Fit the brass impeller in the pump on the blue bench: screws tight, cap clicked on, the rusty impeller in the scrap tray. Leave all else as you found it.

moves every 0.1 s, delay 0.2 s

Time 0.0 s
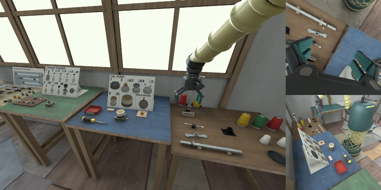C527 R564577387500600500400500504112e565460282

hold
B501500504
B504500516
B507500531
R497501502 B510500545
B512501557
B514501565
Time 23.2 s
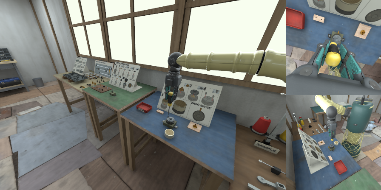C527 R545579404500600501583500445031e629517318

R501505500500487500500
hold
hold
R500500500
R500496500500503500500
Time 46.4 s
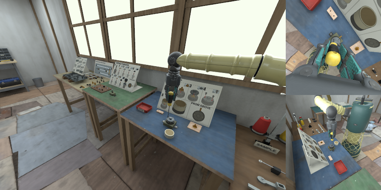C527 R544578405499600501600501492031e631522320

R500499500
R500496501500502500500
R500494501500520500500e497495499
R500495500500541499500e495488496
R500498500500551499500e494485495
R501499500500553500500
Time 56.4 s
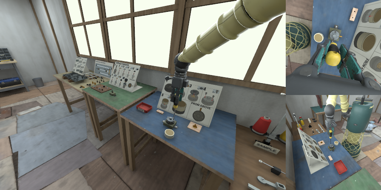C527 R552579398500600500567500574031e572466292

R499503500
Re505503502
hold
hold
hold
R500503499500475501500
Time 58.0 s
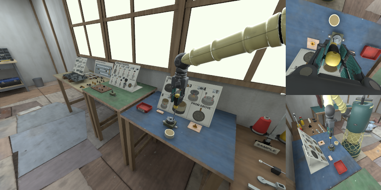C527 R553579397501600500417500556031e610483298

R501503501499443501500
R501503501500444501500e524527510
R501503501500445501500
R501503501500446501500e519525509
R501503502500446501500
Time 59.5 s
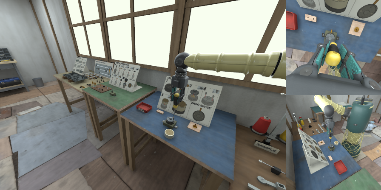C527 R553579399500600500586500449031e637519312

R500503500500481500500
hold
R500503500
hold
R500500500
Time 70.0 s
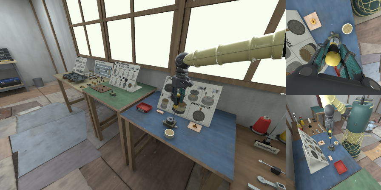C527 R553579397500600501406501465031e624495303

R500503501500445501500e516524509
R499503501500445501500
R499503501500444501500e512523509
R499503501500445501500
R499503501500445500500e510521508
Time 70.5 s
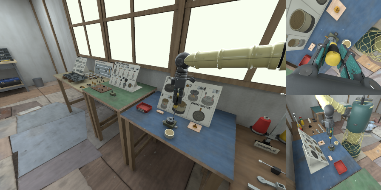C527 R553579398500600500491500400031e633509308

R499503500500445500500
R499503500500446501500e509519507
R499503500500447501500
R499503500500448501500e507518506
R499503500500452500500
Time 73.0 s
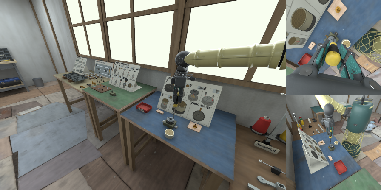C527 R553577398500600500465500406031e631506307

R500499499500554500500e485479492
R499499499499555500500
R498499499499555500500e480477492
R498499499500556499500e478477491
R499499498500556499500
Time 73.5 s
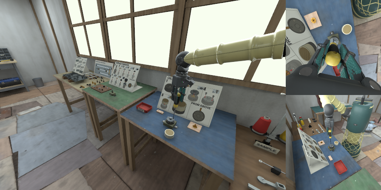C527 R553577397499600500400499492031e621492301

R499499499500557500500e471475490
R498499499500558500500
R498499500499558499500e464475492
R498499500499558499500
R499500500500551499500e465480493
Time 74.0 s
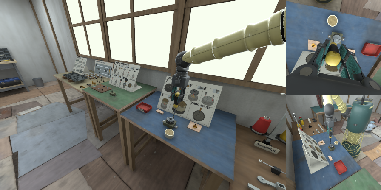C527 R553577397499600500438500578031e608481297

R499500500500539500500
R500501500500526500500
R500502501500515500500
R499503500500506500500
R499504499
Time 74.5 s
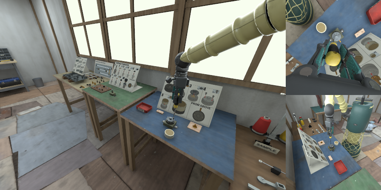C527 R552578397499600500510500600031e590471294

R500504499500485500500e514507503
R501503499500462500500e532516506
R502503500499447501500
R503503500499443501500e544525510
R501503499500442501500
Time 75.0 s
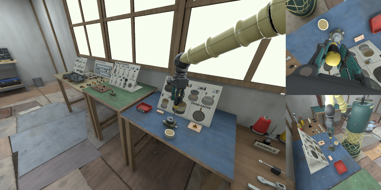C527 R552578397500600500464500593031e600476296

R501503499500442501500e538528509
R501503500500442501500
R502503501499442501500e533530511
R502503501499443501500
R501503501499444501500e526528510
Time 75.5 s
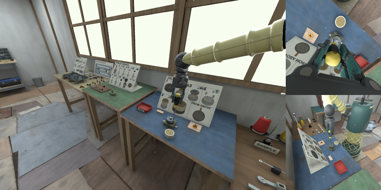C527 R553578397501600501401501513031e618489300

R501503501500445501500
R501503501500445501500e520525509
R500503501500445501500
R500503501500445501500e516524509
R500503501500445500500
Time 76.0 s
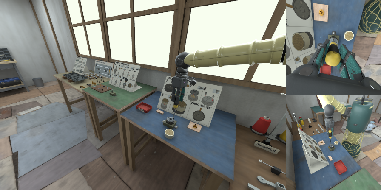C527 R553578398500600501439501421031e628502305

R499503501499445500500e513524509
R499503501499445501500
R499503501499445501500
R499503500500445501500e510521508
R499503500500446501500
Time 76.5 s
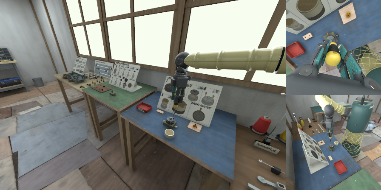C527 R553578398500600500526500403031e633511308

R499503500500447501500
R499503500500447500500e507518507
R499503500500448500500
R500503500500463501500
R501503500500484501500
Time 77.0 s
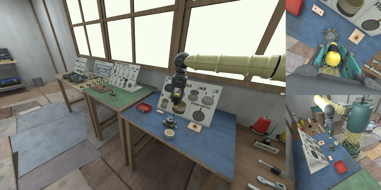C527 R552579398500600500595500470031e637520312

hold
hold
R499499500
R499495500500503500500
R499494500500522500500e498495498
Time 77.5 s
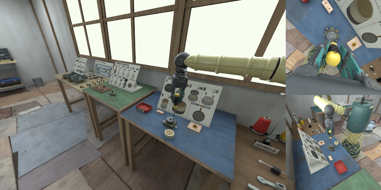C527 R552579398500600500600500493031e638522313

R500495500500543500500e496490496
R501498500500552500500e495486495
R501499500500553500500
R500500500500553500500e493483494
R500499499499553499500
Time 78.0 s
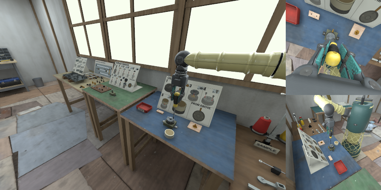C527 R553577398499600500576501435031e636518311

R501499499499553499500e491483494
R501499499500553499500
R501500499500553500500e491483492
R500499499500554500500
R500499499500554500500e489481492
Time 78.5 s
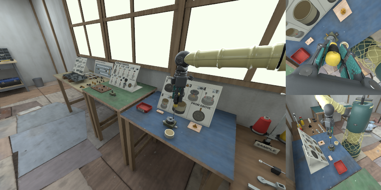C527 R553577398500600500485500401031e632508308

R500499498500553499500
R500500498500553499500e485479492
R499499499500554500500
R499499499500556500500e481477491
R499499498499556500500
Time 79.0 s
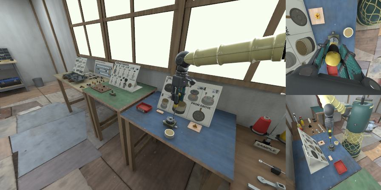C527 R553577397500600500408500461031e625497303

R499499498499556500500e475476491
R498498499500557499500e472476491
R498499500500558499500
R498499500500558500500e464474491
R498499500500558500500e462476491
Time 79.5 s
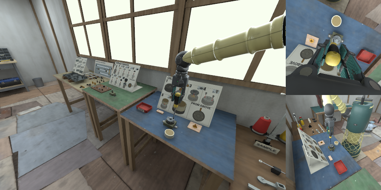C527 R553577397500600500430500571031e608481297

R499499499500551499500
R499500500500539499500e471486495
R499501500500526500500
R500502500500515500500
R501504500500506500500
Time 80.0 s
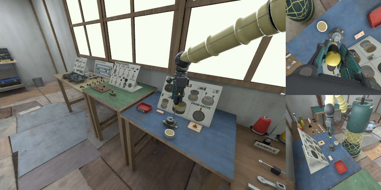C527 R552577397500600500506500600031e592472294

R499505500
R500504500500485500500
R501503499500462500500e531515506
R502503499500447501500
R502503500499443501500e544526510
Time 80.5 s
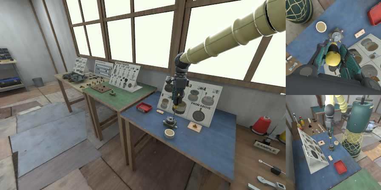C527 R553578397501600500495500600031e592472294

R501503500500442501500
R501503500499442501500e538528510
R502503500499442501500
R502503500500442501500e533529510
R501503501500443501500
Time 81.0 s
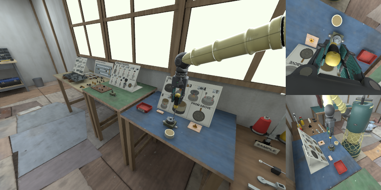C527 R553578397501600500410501544031e612484299

R501503501499444501500e524528511
R501503501499444501500
R501503501500445501500e520526510
R500503501500445501500
R500503502500445500500e515524510
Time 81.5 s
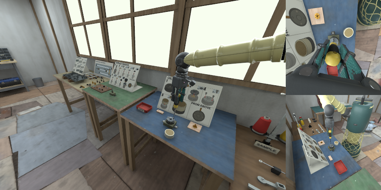C527 R554578398500600500418500443031e625497303

R499503502500445500500
R500503501500445501500e512523509
R500503501500445501500
R499503501500444501500e510521508
R498503500500444500500
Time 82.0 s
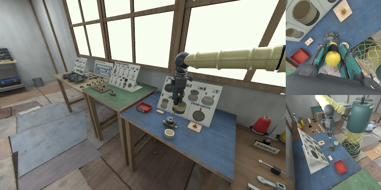C527 R553578398500600500505500400031e632509308

R499503500500446501500e509520507
R499503500500447501500
R500503500500447501500e508519506
R499502499500448500500
R499502499500463500500
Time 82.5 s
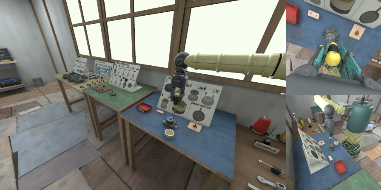C527 R552578398500600500592500461031e637520312

hold
hold
R500503500499499500500
hold
hold
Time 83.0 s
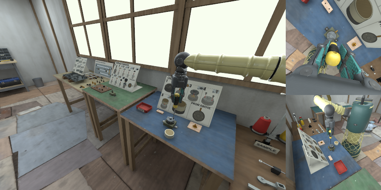C527 R552578398500600501600500492031e638521313

R500500500
R500496500e501502501
R500494500500516500500e499497499
R500495500500538500500e496489496
R500497500500550500500e495486495
R500499500500553500500
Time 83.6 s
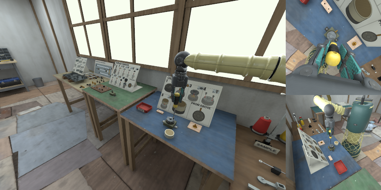C527 R552577398500600500597500475031e637520312

R501499500500553500500e494484494
R501499499500553499500
R501499499500553499500e492483493
R500499499500554500500
R500500499500554500500e491483493
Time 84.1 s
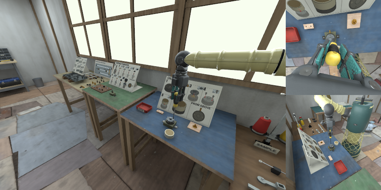C527 R553577398500600500531500405031e633511308

R500499499500553500500
R500499499499553500500e488480492
R500499498499554500500e487480492
R500499498500554499500
R500499498500554499500e484478491
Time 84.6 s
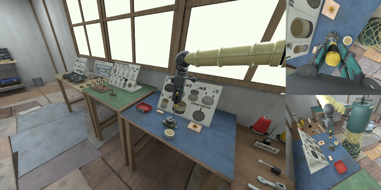C527 R553577398499600500435499424031e628500304

R499499498500555499500
R499500499500555500500e479477492
R498499499500556500500
R498499499500557500500e473476491
R498498499499558499500
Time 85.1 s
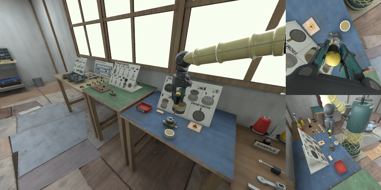C527 R553577397500600500402500517031e616487299

R499499500499558500500e466476491
R499499500500558499500e465476491
R499499500500554499500
R498499500500543499500e469483494
R498501500500530500500
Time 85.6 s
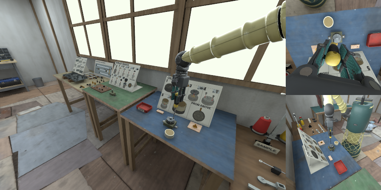C527 R553577397500600500470500595031e598474295

R500503500500518500500
R501503500500509500500
R500504500
R499504499500491500500
R500503499500469500500e525513505
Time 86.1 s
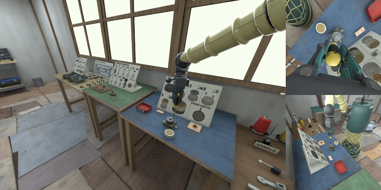C527 R552578397500600500512500599031e591471294

R501503499500450501500
R503503500499443501500e545526510
R502503500499442501500
R501503500500442501500e538528510
R501503500500442501500
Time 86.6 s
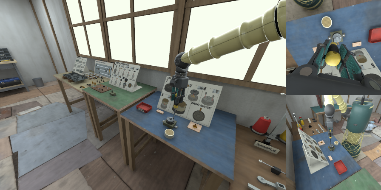C527 R553578397500600500451500587031e604478296

R502503500499442501500e533529511
R502503501499443501500
R501503501499444501500e526528511
R500503501500445501500
R500503501500445501500e519526510
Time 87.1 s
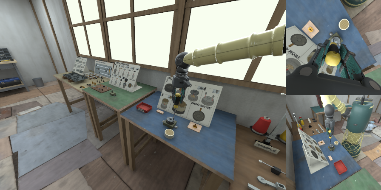C527 R553578397500600500400500498031e620492301

R500503502500445501500
R500503502500444501500e516524509
R500503501500444500500
R499503501500445500500e513523509
R499503501500445500500
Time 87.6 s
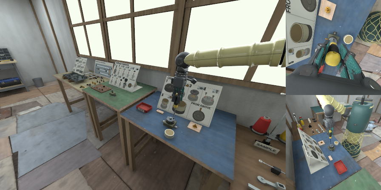C527 R553578398500600500460500408031e631506307

R500503501499445501500e511521508
R499503501500446501500
R499503500500446501500e509520507
R499503500500447500500
R499501500500447500500e507518506
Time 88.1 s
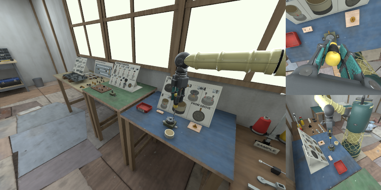C527 R553578398500600500549500413031e635514310

R498498500500447500500
R498497500500457501500
R499498500500478501500
hold
hold
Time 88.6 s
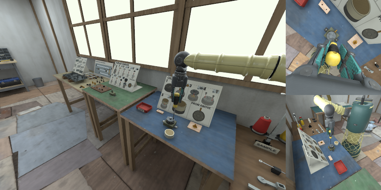C527 R552577398500600500599500488031e637521313

R500497499
R500496499500502500500
R502495496500510501500e504500496
R504496493500520502500e508500492
R509500489499531505500e515500485
